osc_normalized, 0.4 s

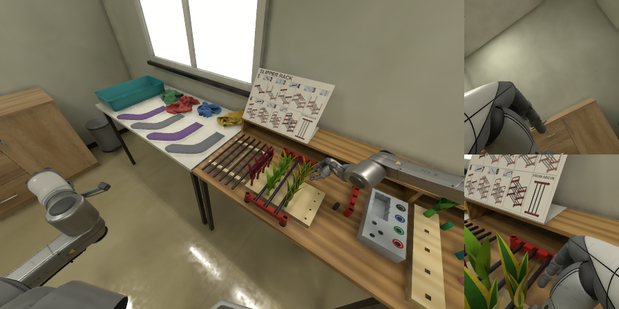R 710 -222 114, 10 48 -87, 98 -18 1, 15, tips 15 29 134, 16 73 135, 7 47 80, -11 43 71. L 353 637 261, 34 64 -68, -15 -68 -72, 14, tips 15 -29 134, 17 -72 135, 7 -47 80, -11 -44 71. Base. Camera 135 19 714, 71 16 -69, 22 -98 0

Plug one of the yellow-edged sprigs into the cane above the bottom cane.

[0.010, 0.032, -0.040, -0.001, 0.025, -0.011, 0.72, 0.000, 0.000, 0.000, 0.000, 0.000, 0.000, 0.000, 0.000, 0.000, 0.000, 0.000, 0.000, -0.001, 0.002, -0.001, 0.000, 0.000, 0.000, 0.73, 0.000, 0.000, 0.000, 0.000, 0.000, 0.000, 0.000, 0.000, 0.000, 0.000, 0.000, 0.000, 0.000, 0.000, 0.000]
